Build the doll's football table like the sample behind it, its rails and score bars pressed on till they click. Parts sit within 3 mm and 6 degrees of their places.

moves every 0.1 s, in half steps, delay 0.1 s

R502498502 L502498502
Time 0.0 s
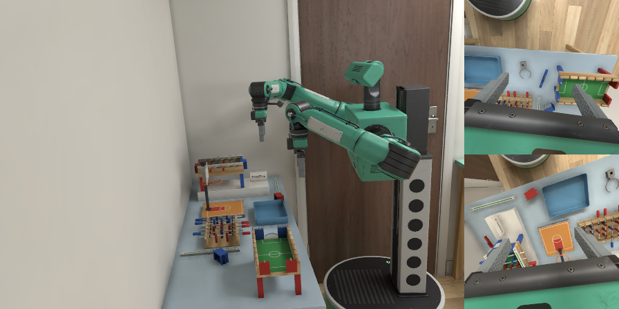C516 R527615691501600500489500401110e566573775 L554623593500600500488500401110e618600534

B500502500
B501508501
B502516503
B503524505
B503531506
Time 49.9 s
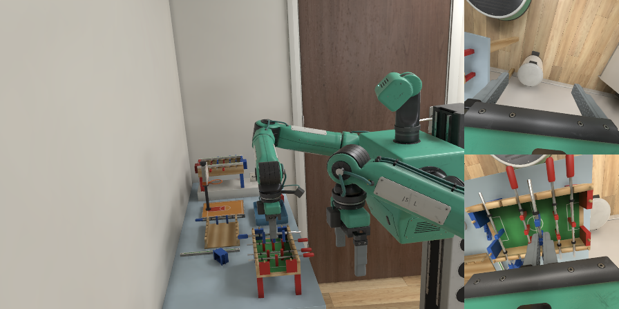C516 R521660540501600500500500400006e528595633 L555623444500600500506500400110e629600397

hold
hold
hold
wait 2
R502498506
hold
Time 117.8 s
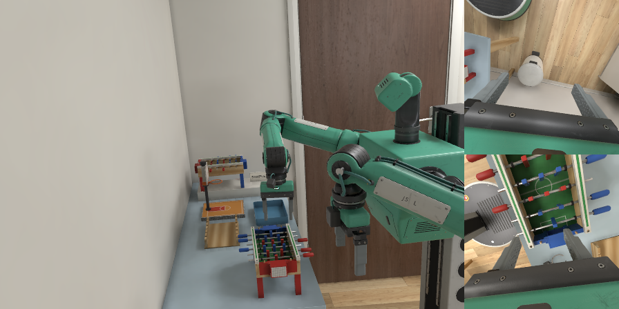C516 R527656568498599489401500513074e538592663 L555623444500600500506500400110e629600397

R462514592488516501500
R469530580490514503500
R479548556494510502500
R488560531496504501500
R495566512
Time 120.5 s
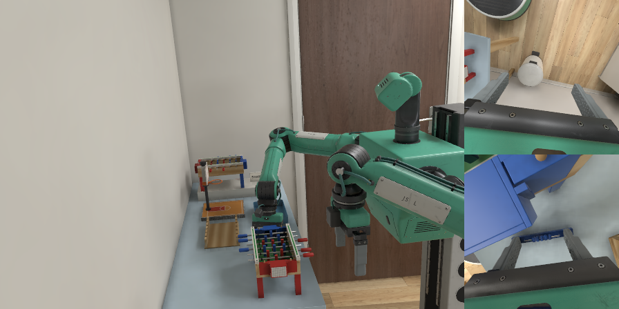C516 R519696587495598480403500525074e548617685 L555623444500600500506500400110e629600397

hold
hold
hold
R502490501
R502474501e499480498
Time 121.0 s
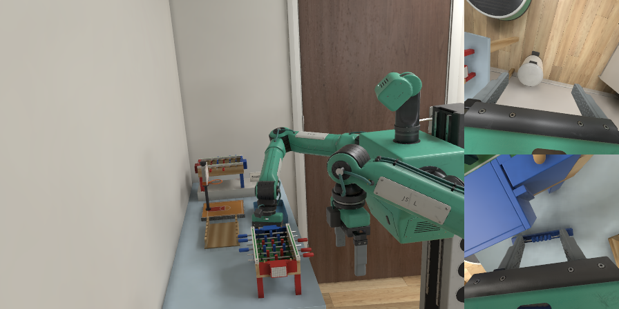C516 R519696587495598480403500525061e548617685 L555623444500600500506500400110e629600397

R502448501e505470503
R502420501e508464506
R502402501e510460507
R501390502e509450502
R503392497500498500500e509452502
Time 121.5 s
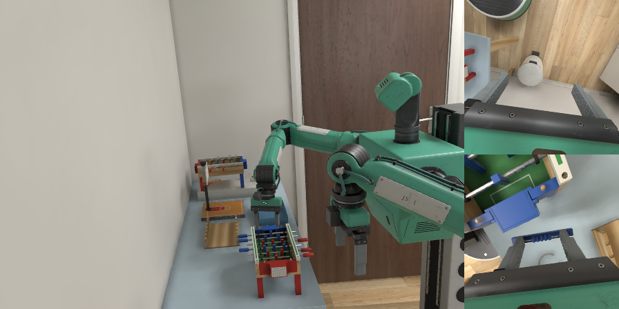C516 R519677587495598480403500525061e550608686 L555623444500600500506500400110e629600397

R505396488500494500500
R508414471500486500500
R510440447500474500500
R509472439500470500500
R509506445500472500500
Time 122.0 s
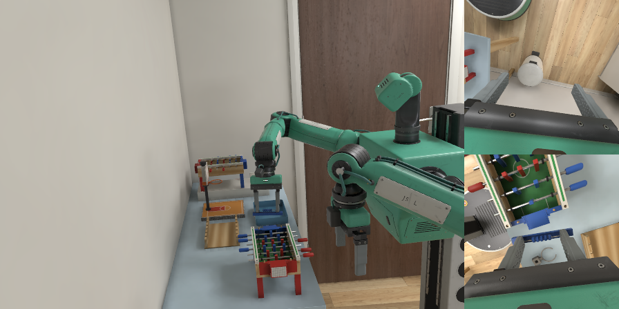C516 R520655579497598479401500511061e549598682 L555623444500600500506500400110e629600397

R506526463500480500500
R504528484
R504520499
hold
hold
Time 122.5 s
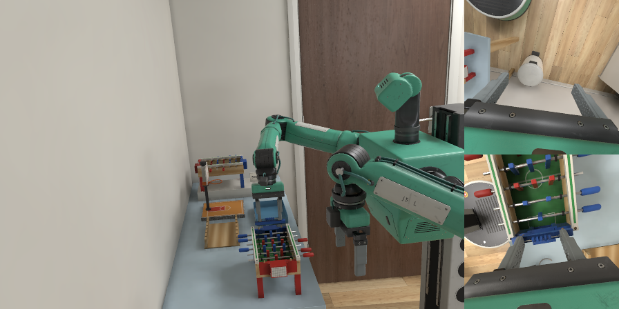C516 R521660572500598480400500500061e543600675 L555623444500600500506500400110e629600397

hold
hold
R500502500
R499504498
R500508500
R501510502
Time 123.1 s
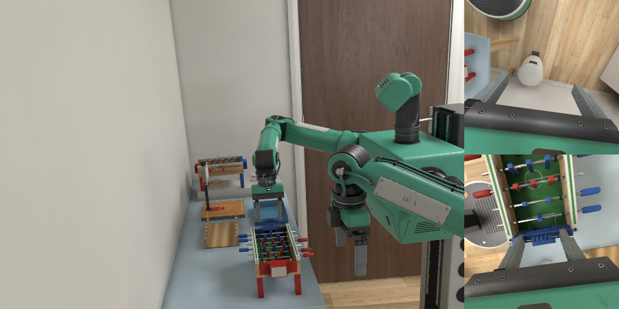C516 R521661572500598479400500500061e542600674 L555623444500600500506500400110e629600397

R502510501e499498498
R502510501
R502510501
R501510502
R501506502
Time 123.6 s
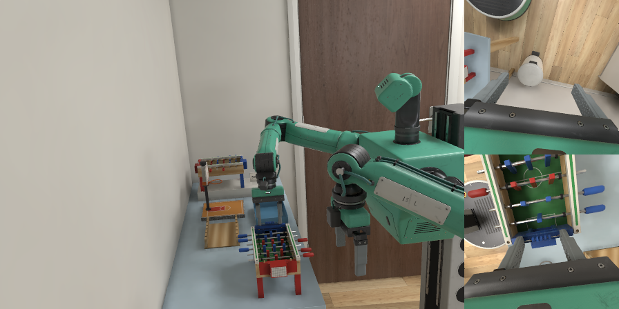C516 R521664572500598480400500500061e542600674 L555623444500600500506500400110e629600397

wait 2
R502506501
R502510501
R502514501
R501518502
R501518502
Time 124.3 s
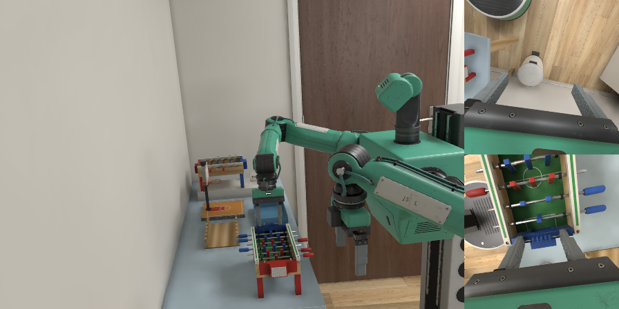C516 R521665572500598479400500500061e542601674 L555623444500600500506500400110e629600397

R501516502
R501512502
R502506501
R502502501
R502500501
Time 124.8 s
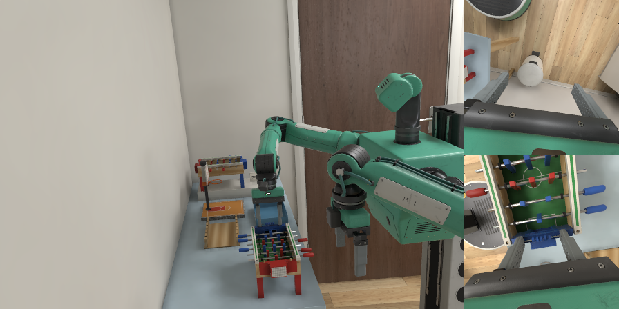C516 R521665572500598479400500500061e542601674 L555623444500600500506500400110e629600397

hold
hold
R502498501500500500513
hold
R502500501
hold
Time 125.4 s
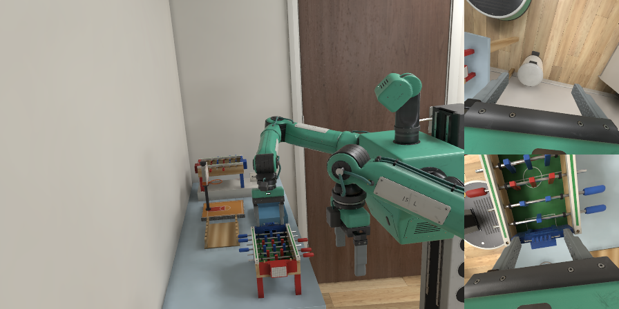C516 R521665572500598479400500500074e542601674 L555623444500600500506500400110e629600397

R501496502
R501482504
R501466510500504500500
R503456530502518499500
R501452554503534497500
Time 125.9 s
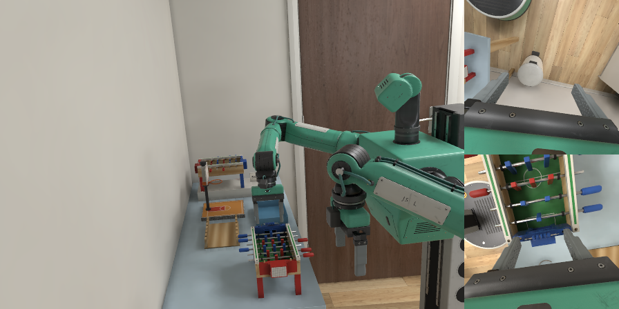C516 R521662572500598479400500500074e543600675 L555623444500600500506500400110e629600397

R501464583505552496500
R501480606507566494500e561486568
R501490618506572492500e569496572
R501492618506574492500e572502571
R503492618506576492500
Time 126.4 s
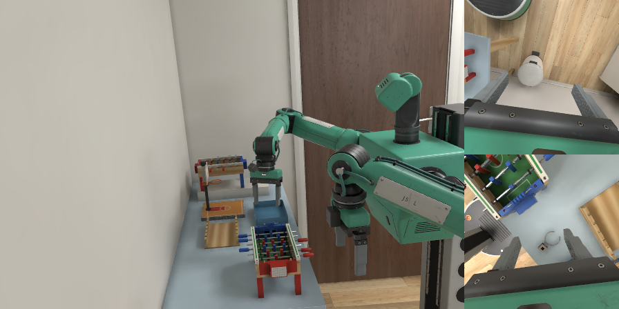C516 R520653595495599485413503549074e557596690 L555623444500600500506500400110e629600397

R502492616504574491500
R502492616501572489500
R502492616501574489500
R503490618501576489500e575518543
R504492615499574490500
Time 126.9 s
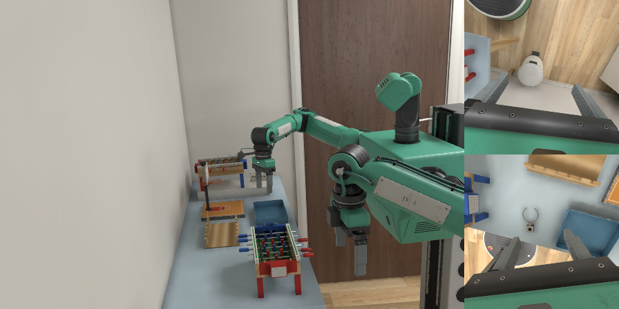C516 R521651627496600491465507594074e578601707 L555623444500600500506500400110e629600397

R504490613498574492500
R502490614498574492500
R501490612496574493500
R502492614493574491500
R501492612492572494500
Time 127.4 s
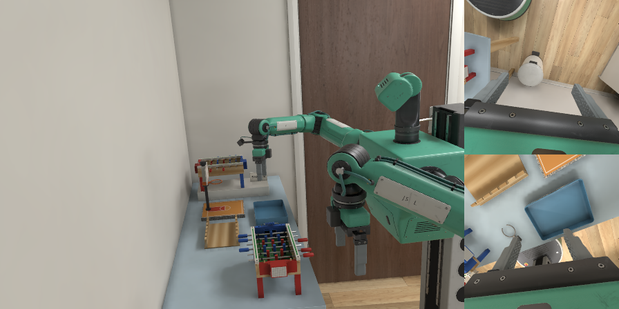C516 R521649658498599490535510593074e598609716 L555623444500600500506500400110e629600397

R501490612493574496500
R501490610493574496500
R499490613491574498500
R497490613492574500500
R499492613492574500500
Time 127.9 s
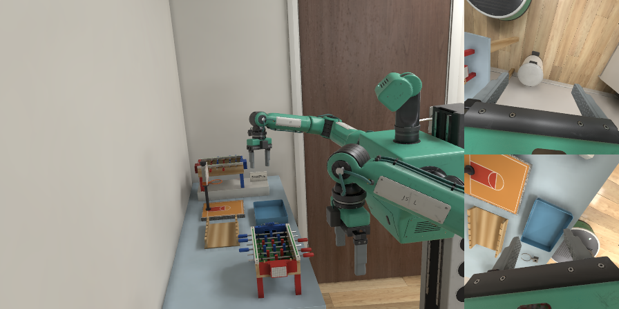C516 R520647688493598484587514548074e612616719 L555623444500600500506500400110e629600397

R499490613490574501500
R497490613490574503500
R496492616493574506500e515514502 Le498496501
R498494615493574506500
R497496613494572508500
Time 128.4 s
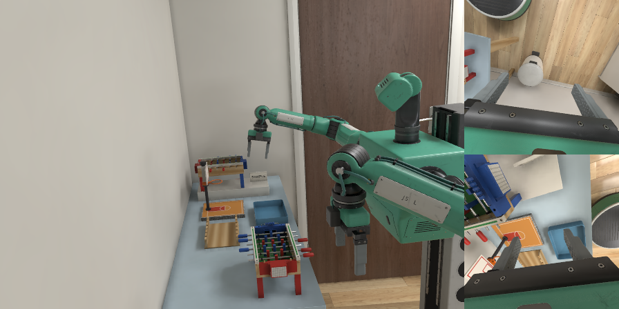C516 R520645720480597484596517479074e620620720 L555623444500600500506500400110e629600397

R497504613496572507500
R496522609498570507500
R496542603498566507500
R498564594500560508500
R498580588500554508500
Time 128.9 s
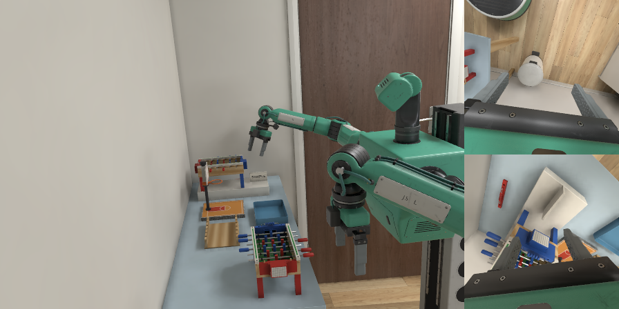C516 R519650750467594497562519424074e622621720 L555623444500600500506500400110e629600397

R500588585500552508500e495506497
R498588580502550508500
R498582567502544506500
R501576554503534503500
R499556532503520503500
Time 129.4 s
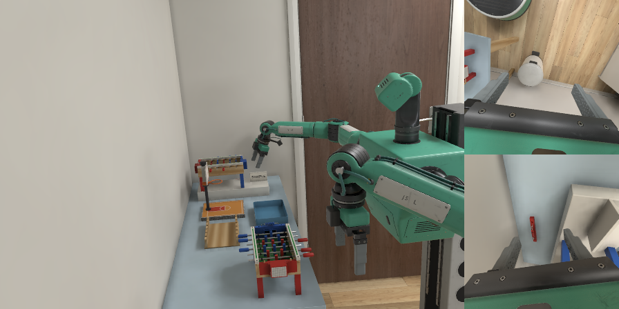C516 R519673773464592514518521404074e620621720 L555623444500600500506500400110e629600397

R499536513502508501500
R501514502501502502500
R501502498
R501496498500500500500
hold
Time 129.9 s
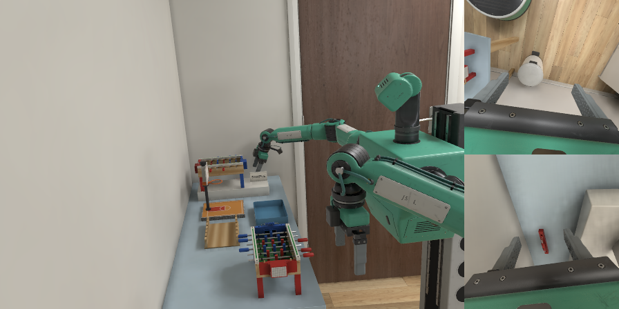C516 R519682777464591518508522403074e618620720 L555623444500600500506500400110e629600397

R499498498500500500460
R496502499500500500460
R488504501500500500460
R477510507500500500477
R467516507498500501500
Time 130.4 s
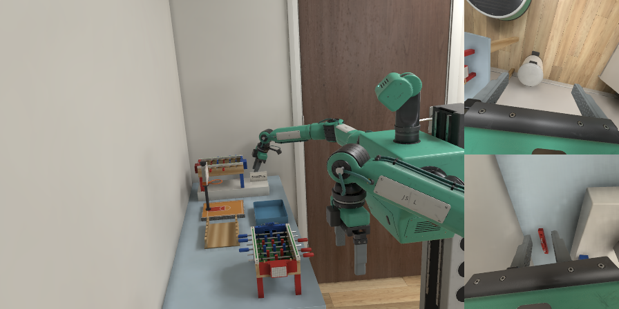C516 R517683778464592518508522403026e616620720 L555623444500600500506500400110e629600397

R461518509
R460518512498500501500
R462518511
R465520508498500499500
R472524504
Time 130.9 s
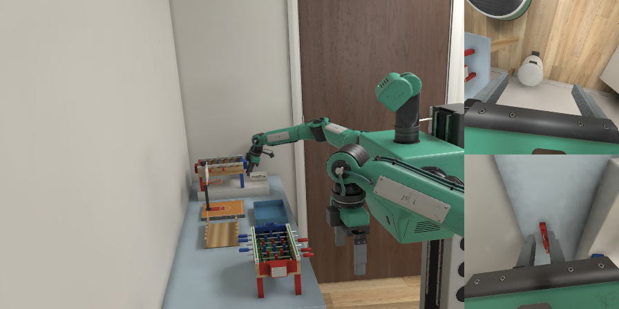C516 R506688781464592516508520402022e599617717 L555623444500600500506500400110e629600397

R478524502
R485522500
R491520498501500502500
R498514499
R502508499
